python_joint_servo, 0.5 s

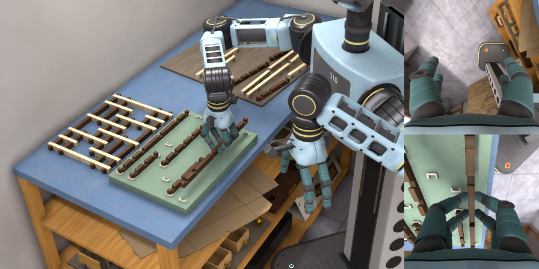R joints 79 44 -82 122 -96 95 127, 384 -120 875, 0 0 -100, -63 78 0, 6, tips 18 -12 130, 19 11 131, -19 11 130, -19 -11 130. L joints 141 79 -105 118 -64 115 -46, 342 330 1086, 0 0 -100, 0 -100 0, 112, tips 19 65 131, 19 -65 131, -19 -65 131, -19 65 131. Torso joints 622. Base. Camera 770 1152 1911, -20 -77 -60, -95 29 -6
right.servo_j([1.383, 0.776, -1.423, 2.121, -1.678, 1.655, 2.225])
right.gripper.move(0.006)
right.move_thumb(0.018, -0.012, 0.130)
right.move_index(0.019, 0.011, 0.131)
right.move_middle(-0.019, 0.011, 0.130)
right.move_ring(-0.019, -0.011, 0.130)
left.servo_j([2.453, 1.370, -1.841, 2.064, -1.115, 2.006, -0.799])
left.gripper.move(0.112)
left.move_thumb(0.019, 0.065, 0.131)
left.move_index(0.019, -0.065, 0.131)
left.move_middle(-0.019, -0.065, 0.131)
left.move_ring(-0.019, 0.065, 0.131)
torso.move(0.622)
base.move(0.000, 0.000, 0.000)

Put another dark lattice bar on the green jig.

right.servo_j([1.355, 0.716, -1.452, 2.073, -1.727, 1.623, 2.237])
right.gripper.move(0.000)
right.move_thumb(0.018, -0.001, 0.125)
right.move_index(0.019, -0.009, 0.121)
right.move_middle(-0.019, -0.006, 0.122)
right.move_ring(-0.019, 0.006, 0.122)
left.servo_j([2.453, 1.371, -1.841, 2.063, -1.114, 2.006, -0.800])
